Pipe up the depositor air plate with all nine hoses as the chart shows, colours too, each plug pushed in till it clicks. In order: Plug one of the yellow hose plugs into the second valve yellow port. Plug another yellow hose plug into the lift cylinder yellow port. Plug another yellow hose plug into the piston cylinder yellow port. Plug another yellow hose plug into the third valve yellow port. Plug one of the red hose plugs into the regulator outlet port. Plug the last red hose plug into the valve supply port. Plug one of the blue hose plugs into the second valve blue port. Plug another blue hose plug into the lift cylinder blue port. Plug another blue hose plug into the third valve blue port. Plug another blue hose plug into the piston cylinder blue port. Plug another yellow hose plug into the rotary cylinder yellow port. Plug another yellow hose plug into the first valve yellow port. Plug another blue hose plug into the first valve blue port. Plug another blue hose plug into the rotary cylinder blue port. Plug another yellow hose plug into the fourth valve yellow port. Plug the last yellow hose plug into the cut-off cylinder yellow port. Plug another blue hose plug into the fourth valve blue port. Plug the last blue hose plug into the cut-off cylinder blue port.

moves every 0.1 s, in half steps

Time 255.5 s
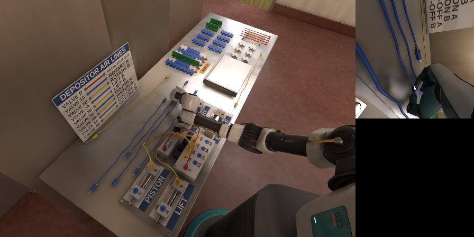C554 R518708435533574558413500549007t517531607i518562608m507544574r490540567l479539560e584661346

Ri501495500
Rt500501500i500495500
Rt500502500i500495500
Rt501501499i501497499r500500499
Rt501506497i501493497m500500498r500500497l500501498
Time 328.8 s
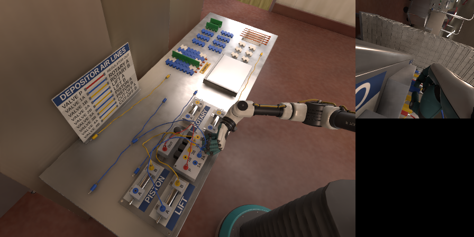C554 R540695353409538483517497402000t515536605i518557608m506545563r490543556l478542551e652650372

R500492500
hold
hold
R502494499
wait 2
R502496499t502512493i503487493
R502500499t499500500i500499500
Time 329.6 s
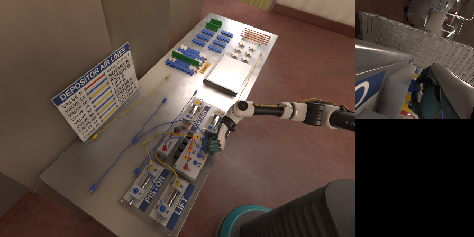C554 R540695353409538483517497402000t516536606i518557608m506545563r490543556l478542551e652650372

Rt500498500i500502500
Rt500496500i500503500
Rt501492501i499507499m500499503r500499502l500499501
R502496499i499507499m500500506r500498506l501498505
R517486502t501497500m500500506r500499504l500499503
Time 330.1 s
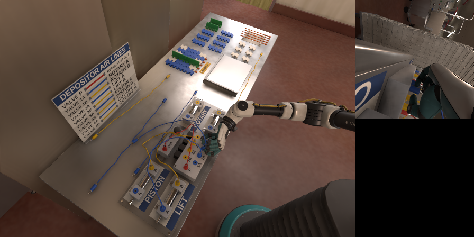C554 R540695353409538483517497402012t517528607i517565608m506544566r490542559l478541553e652650372

R531470504t501501500i500501500m500500506r500497504l501498503
R529436505500502500500i500499500m500499505r500498504l501498503
R514406505497504500500t500501500l501499504
R484386512486514495500m500500502
R460388526474526490500r500500502
